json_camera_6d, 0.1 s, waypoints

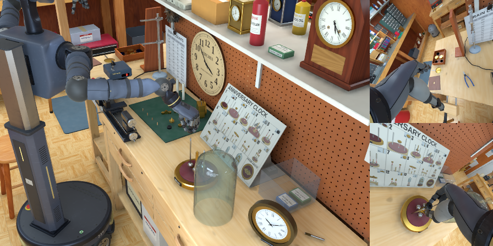R 21 25 1623, 2 84 54, 98 8 -16, 9, tips 15 31 124, 15 65 126, 6 45 63, -10 43 56, -22 41 51. L -584 -637 2200, 0 84 54, -48 47 -74, 96, tips 15 12 123, 21 -106 124, 4 -106 125, -13 -107 122, -28 -104 102. Base. Camera 1111, 0 -84 -54
{"right": {"position": [0.021, 0.025, 1.623], "rotation": [0.178, -0.531, 0.829, 0.984, 0.078, -0.162], "gripper": 0.009, "thumb": [0.015, 0.031, 0.124], "index": [0.015, 0.065, 0.126], "middle": [0.006, 0.045, 0.063], "ring": [-0.010, 0.043, 0.056], "little": [-0.022, 0.041, 0.051]}, "left": {"position": [-0.584, -0.637, 2.200], "rotation": [0.880, 0.260, -0.399, -0.476, 0.473, -0.741], "gripper": 0.096, "thumb": [0.015, 0.012, 0.123], "index": [0.021, -0.106, 0.124], "middle": [0.004, -0.106, 0.125], "ring": [-0.013, -0.107, 0.122], "little": [-0.028, -0.104, 0.102]}, "base": [0.000, 0.000, 0.000]}

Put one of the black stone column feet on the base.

{"right": {"position": [0.022, 0.037, 1.626], "rotation": [0.178, -0.530, 0.829, 0.984, 0.077, -0.162], "gripper": 0.000, "thumb": [0.016, 0.045, 0.120], "index": [0.017, 0.051, 0.121], "middle": [0.006, 0.045, 0.064], "ring": [-0.010, 0.044, 0.055], "little": [-0.021, 0.042, 0.051]}, "left": {"position": [-0.584, -0.637, 2.200], "rotation": [0.879, 0.260, -0.399, -0.476, 0.473, -0.741], "gripper": 0.096, "thumb": [0.015, 0.012, 0.123], "index": [0.021, -0.106, 0.124], "middle": [0.004, -0.106, 0.125], "ring": [-0.013, -0.107, 0.122], "little": [-0.028, -0.104, 0.102]}, "base": [0.000, 0.000, 0.000]}
